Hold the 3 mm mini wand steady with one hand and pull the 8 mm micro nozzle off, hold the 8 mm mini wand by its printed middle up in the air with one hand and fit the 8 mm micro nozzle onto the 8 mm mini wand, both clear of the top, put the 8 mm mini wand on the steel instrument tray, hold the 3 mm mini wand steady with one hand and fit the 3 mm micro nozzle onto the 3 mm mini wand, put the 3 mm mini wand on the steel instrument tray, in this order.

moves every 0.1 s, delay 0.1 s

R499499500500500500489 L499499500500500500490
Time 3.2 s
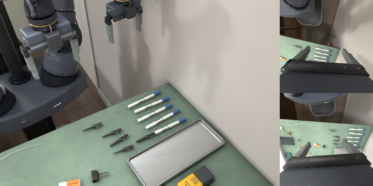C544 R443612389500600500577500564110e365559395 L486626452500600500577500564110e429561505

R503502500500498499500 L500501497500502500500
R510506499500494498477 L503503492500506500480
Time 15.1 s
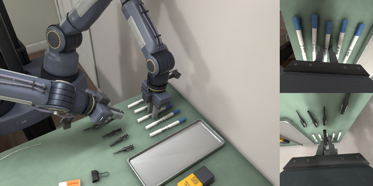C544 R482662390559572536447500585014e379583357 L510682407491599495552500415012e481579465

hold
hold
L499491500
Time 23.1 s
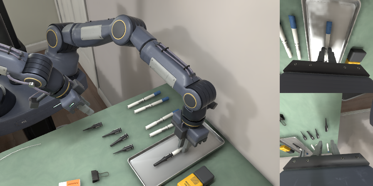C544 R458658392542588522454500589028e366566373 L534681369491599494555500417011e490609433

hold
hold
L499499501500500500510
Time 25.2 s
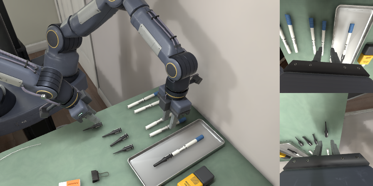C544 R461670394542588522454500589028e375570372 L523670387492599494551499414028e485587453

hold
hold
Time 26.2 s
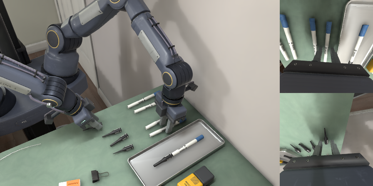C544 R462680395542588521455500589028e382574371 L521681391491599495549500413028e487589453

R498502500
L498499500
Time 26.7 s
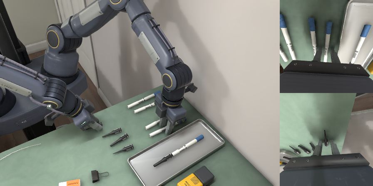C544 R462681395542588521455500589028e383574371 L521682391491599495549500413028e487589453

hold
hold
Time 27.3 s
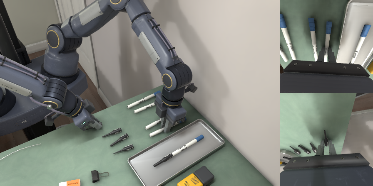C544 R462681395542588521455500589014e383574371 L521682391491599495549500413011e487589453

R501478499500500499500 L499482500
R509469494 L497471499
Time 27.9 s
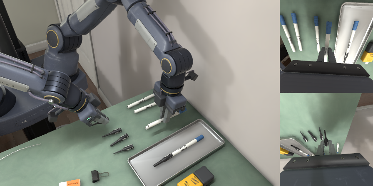C544 R472668388546586524454500589014e379574368 L519667389491599495549500413011e484584455

R544488472505498489500 L492483496
R543488476505499490500 L495491498
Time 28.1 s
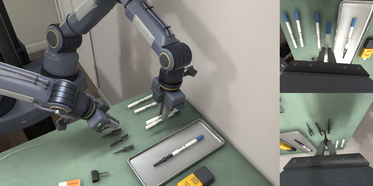C544 R479666384550582527453499588014e381580362 L518663389490599495550500413011e482582455

R540490483504499491500
R531494495503499493500
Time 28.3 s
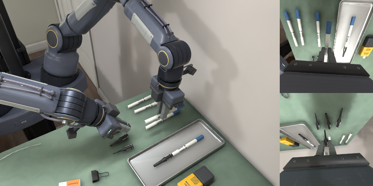C544 R491663377556576532452499587014e384586357 L517661388490599495550500413011e481582455

R521497504502499495500
R510498506501500497500 L498499501
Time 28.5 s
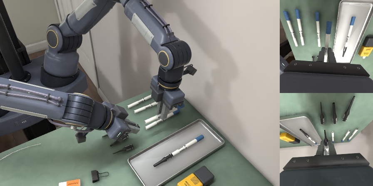C544 R496662376558574533451499587014e388591356 L517661388490599495550500413011e481582455

hold
hold
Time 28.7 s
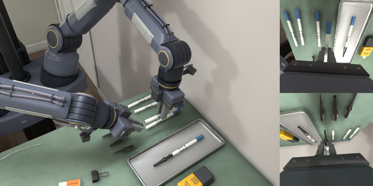C544 R499662378560572534451500587014e390592356 L517661388490599495550500413011e481582455

R498499500
hold
R501499502
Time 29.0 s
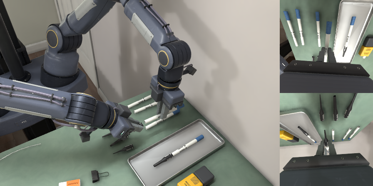C544 R499662378560572534451500587014e390592356 L517661388490599495550500413011e481582455

R504498503
R504499504
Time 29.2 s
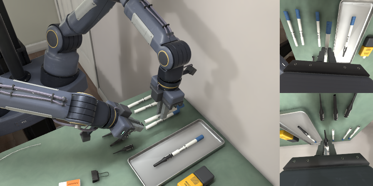C544 R499662378560572534451500587014e390592356 L517661388490599495550500413011e481582455

R503499503
R502498502
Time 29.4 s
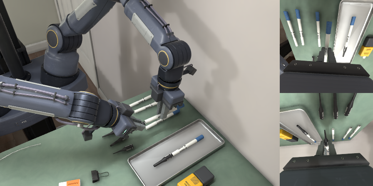C544 R500662379560572534451500587014e391592356 L517661388490599495550500413011e481582455

R501497501
R499497501499500502500
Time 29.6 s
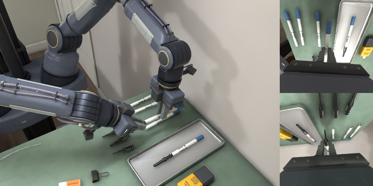C544 R501662379560572534451500587014e392592357 L517661388490599495550500413011e481582455

R499496501497500505500
R500497501495500509500
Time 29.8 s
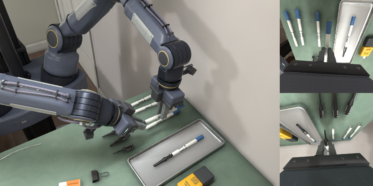C544 R501661379559574533451500587014e392592358 L517661388490599495550500413011e481582455

R500498501493500512500
R500498501492500513500
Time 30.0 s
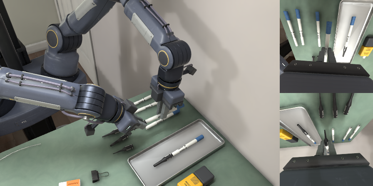C544 R501661379555578531451500587014e394591361 L517661388490599495550500413011e481582455

R499498500493500512500
R498498500495500508500
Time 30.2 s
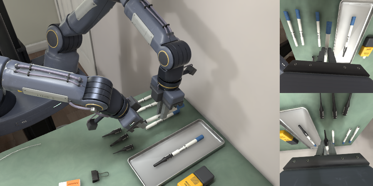C544 R501661379545585526450500587014e398590366 L517661388490599495550500413011e481582455

R498499500
hold
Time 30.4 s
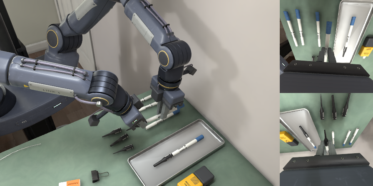C544 R501660379541588523450500587014e401590369 L517661388490599495550500413011e481582455

hold
R502499502
R505499504
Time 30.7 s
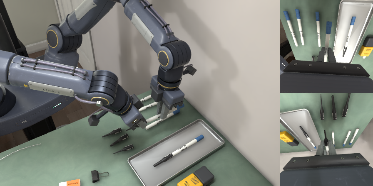C544 R501660379541588523451500587014e401590369 L517661388490599495550500413011e481582455

R506499505501500499500
R507499505
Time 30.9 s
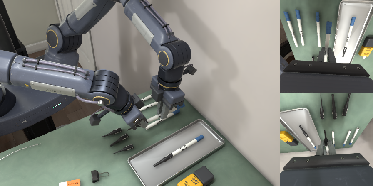C544 R502660380541588523450500587014e402591370 L517661388491599495550500413011e481582455

R506499505
R506499504500500498500
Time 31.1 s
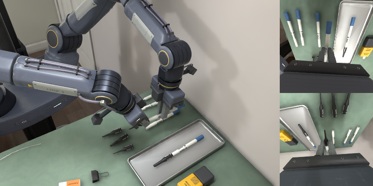C544 R504660381541588524450500587014e403591370 L517661388491599495550500413011e481582455

R506498504
R506498504501500498500
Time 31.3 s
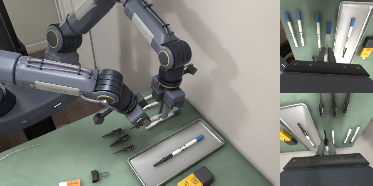C544 R504661381541588524450500587014e403592371 L517661389491599495550500413011e481582455

hold
hold
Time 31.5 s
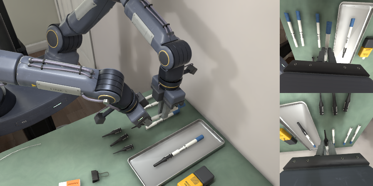C544 R505661382541588524450500587014e404592371 L518661389491599495550500413011e481582455

hold
R499499501500500499500
R497498500499500500500
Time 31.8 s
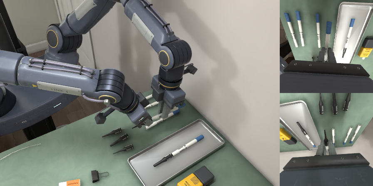C544 R506661382541588524450500587014e404593371 L518661389491600495550500413011e481582455

R495498499
R494499498500500500500
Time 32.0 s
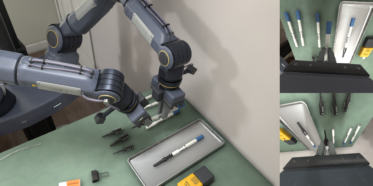C544 R505660382541588524450500587014e404592371 L517661388491599495550500413011e481582455

hold
hold
